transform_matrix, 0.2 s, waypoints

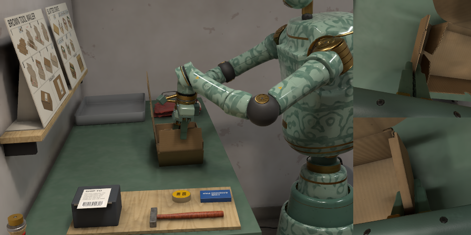R 570 -161 24, 36 1 -93, 1 -100 -1, 9. L 542 158 137, 11 -13 -99, 1 -99 13, 2. Base. Camera 628 1682 641, -4 -96 -28, -100 6 -5
right matrix: 0.931 0.009 0.365 0.570 0.004 -1.000 0.013 -0.161 0.365 -0.011 -0.931 0.024; gripper: 0.009
left matrix: 0.994 0.011 0.108 0.542 0.025 -0.992 -0.127 0.158 0.105 0.129 -0.986 0.137; gripper: 0.002
base: 0.000 0.000 0.000

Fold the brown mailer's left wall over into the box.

right matrix: 0.932 0.006 0.362 0.571 0.004 -1.000 0.006 -0.161 0.362 -0.004 -0.932 0.024; gripper: 0.000
left matrix: 0.994 0.007 0.111 0.543 0.013 -0.998 -0.056 0.140 0.110 0.057 -0.992 0.145; gripper: 0.018
